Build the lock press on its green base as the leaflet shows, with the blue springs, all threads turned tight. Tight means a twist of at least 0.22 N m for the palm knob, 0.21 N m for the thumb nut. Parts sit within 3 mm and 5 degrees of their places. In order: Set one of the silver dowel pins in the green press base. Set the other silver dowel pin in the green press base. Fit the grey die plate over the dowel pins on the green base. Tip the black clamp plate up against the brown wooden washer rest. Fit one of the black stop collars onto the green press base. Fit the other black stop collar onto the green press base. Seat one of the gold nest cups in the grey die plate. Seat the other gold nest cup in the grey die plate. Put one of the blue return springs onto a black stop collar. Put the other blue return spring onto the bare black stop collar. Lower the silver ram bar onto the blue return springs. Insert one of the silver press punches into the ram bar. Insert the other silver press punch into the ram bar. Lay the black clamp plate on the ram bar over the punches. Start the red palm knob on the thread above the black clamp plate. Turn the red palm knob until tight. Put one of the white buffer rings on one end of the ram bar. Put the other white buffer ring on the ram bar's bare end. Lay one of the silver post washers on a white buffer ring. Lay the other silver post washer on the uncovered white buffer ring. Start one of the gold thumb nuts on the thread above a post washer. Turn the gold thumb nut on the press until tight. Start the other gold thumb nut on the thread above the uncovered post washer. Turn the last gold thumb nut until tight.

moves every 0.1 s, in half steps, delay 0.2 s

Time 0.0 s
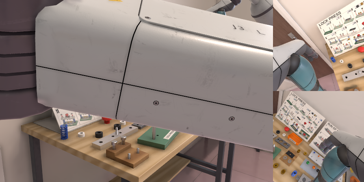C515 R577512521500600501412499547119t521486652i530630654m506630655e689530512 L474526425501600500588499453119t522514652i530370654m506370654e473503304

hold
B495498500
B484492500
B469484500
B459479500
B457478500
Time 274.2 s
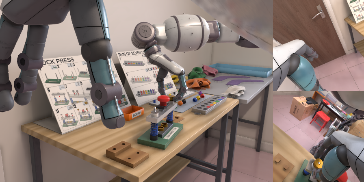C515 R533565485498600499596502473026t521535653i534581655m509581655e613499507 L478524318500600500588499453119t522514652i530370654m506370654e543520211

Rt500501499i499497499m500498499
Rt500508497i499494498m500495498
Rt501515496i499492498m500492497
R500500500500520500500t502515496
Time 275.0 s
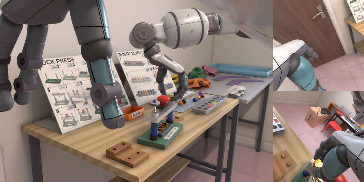C515 R533565485500600501595501470019t521538653i534578654m509578654e611494505 L478524318500600500588500453119t522514652i530370654m506370654e543520211

R503500501499616503500
R503500501497616503500i498493498
R503500501497614503500t502515495e612540543
R503500501497614503500
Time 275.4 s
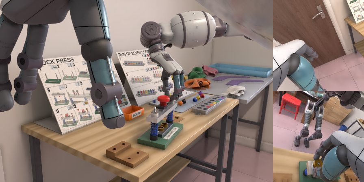C515 R533565485500600502544501410019t521538653i534577654m508578654e623496511 L478524318500600500588500453119t522514652i530370654m506370654e543520211

R503500501497614503500
R502500499497610503500e616504518
R502500499500602504500
R502500499500594504500
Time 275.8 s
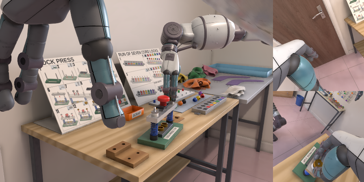C515 R534565485501600501457501410019t521539652i534578654m508578654e651502519 L479524318500600500588500453119t522514652i530370654m506370654e543520211

R499500498500584504500e572488500
R499500498499574503500
R499500498501568502500e541498500
R499500498501566502500e532520504
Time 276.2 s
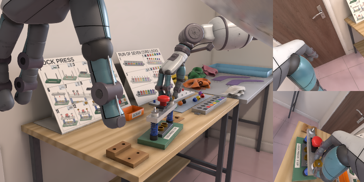C515 R534564485500600500416500445019t522538652i534577654m508578654e663500519 L479523318500600500588500453119t522514652i530370654m506370654e543520211

R499500498501566502500e522528506
R499500498501566502500e507532506
R499500498501568502500e496534506
R498500496501574502500e479540507
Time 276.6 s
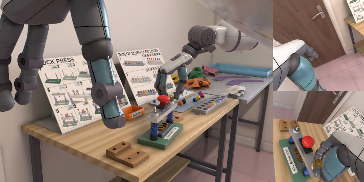C515 R534564485500600500401500489019t522538652i534577654m508577654e669502519 L479523318500600500588500453119t522514652i530370654m506370654e543520211

R498500496502582499500e459532507
R498500496502588499500
R497500497502594499500t501515496
R498500496502602499500e397468488
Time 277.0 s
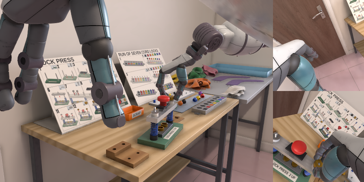C515 R534564484499600499409499543019t521538652i533577654m508578654e665510520 L479523318500600500588500453119t522514652i530370654m506370654e543520211

R499500498504608498500
R497500497503612497500e369468473
R497502497503614497500e370464466
R498500496503614497500e377434452
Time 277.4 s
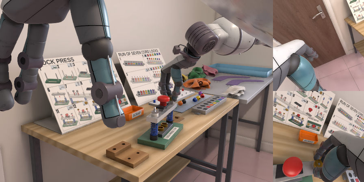C515 R533564484498600500461500592019t520538652i534577654m508578654e647506519 L478523318500600500588500453119t522514652i530370654m506370654e543520211

R499500498503614497500e391418444
R499500498500616496500e402416438
R500500500500616496500e419432443
R500500500501602497500t501509498i499495499m500495499e439452454
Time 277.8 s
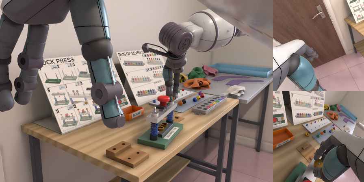C515 R533565484498600501539500592019t520539652i534577654m508578654e624494511 L478524318500600500588500453119t522514652i530370654m506370654e543520211

R499500498499562498500t500502500i500499500m500498500
R501500497499510498500t500499500i500501500m500500499
R501502497499450498500m500500499e519488505
R503502497499410498500t501499500i499501500
